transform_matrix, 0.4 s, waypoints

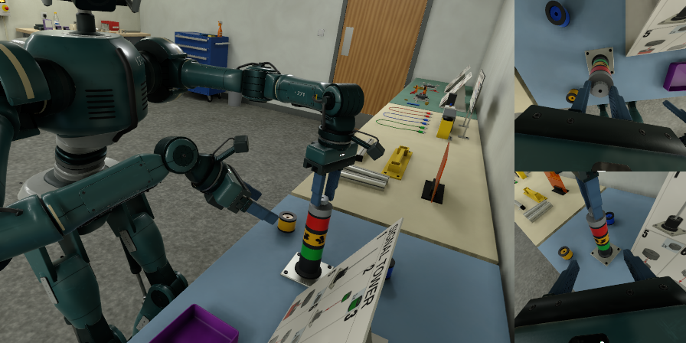R 517 -20 197, 55 60 -57, 74 -68 0, 81. L 612 78 205, -1 0 -100, -38 -92 0, 33. Base. Camera 753 -576 549, -38 83 -42, 89 46 10
right matrix: 0.389 0.736 0.554 0.517 0.420 -0.677 0.604 -0.020 0.820 -0.002 -0.573 0.197; gripper: 0.081
left matrix: 0.923 -0.384 -0.005 0.612 -0.384 -0.923 0.003 0.078 -0.006 0.000 -1.000 0.205; gripper: 0.033
base: 0.000 0.000 0.000

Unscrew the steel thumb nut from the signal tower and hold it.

left matrix: 0.942 -0.336 -0.005 0.612 -0.336 -0.942 0.003 0.078 -0.005 -0.001 -1.000 0.205; gripper: 0.020
